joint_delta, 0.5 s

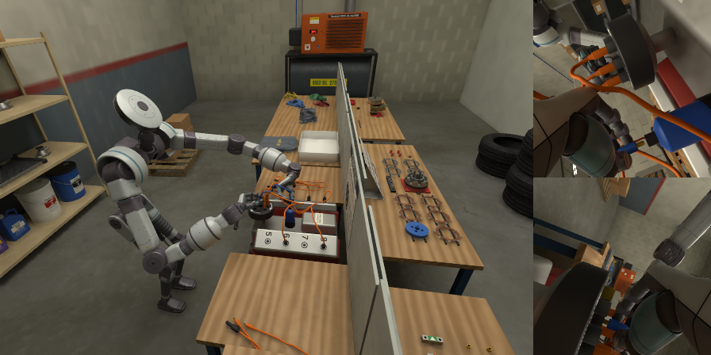R joints 47 23 -24 108 -89 53 51, 719 38 177, 77 60 -20, -60 80 9, 7, tips 20 44 153, 33 71 155, 9 70 154. L joints 100 30 -89 50 -8 77 -4, 894 52 186, 46 -87 -16, 88 48 -7, 7, tips 21 -45 153, 34 -72 155, 9 -72 154. Torso joints 458. Base. Camera 1048 -1279 1148, -18 84 -52, 98 18 -4

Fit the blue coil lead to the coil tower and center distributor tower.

R500500500498500501499493t505531488i497483493m499487493 L498496501495500501498493t504472488i497515494m500514493 B500500500
